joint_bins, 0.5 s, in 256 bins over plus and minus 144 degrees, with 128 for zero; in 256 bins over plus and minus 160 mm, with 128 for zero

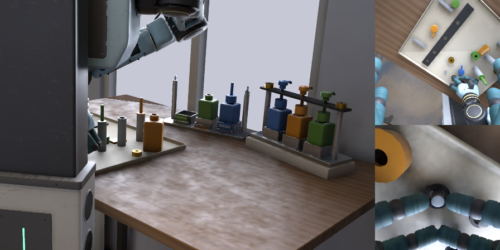R joints 76 4 -123 108 -116 64 -147, 249 24 -1, 0 0 -100, 14 99 0, 14, tips 19 -15 108, 19 15 108, -19 7 108, -19 -6 107. L joints 114 38 -96 95 -70 97 -33, 472 146 362, 0 0 -100, 0 -100 0, 112, tips 19 66 131, 19 -66 131, -19 -66 131, -19 66 131. Torso joints 753. Base. Camera -1013 -354 478, 96 7 -28, 9 -99 6

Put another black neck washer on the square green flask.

135 132 134 136 135 133 129 0 128 128 128 128 128 128 128 128 128 128 129 128 128 128 128 128 128 128 128 255 128 128 128 128 128 128 128 128 128 128 128 128 128 128 128 128
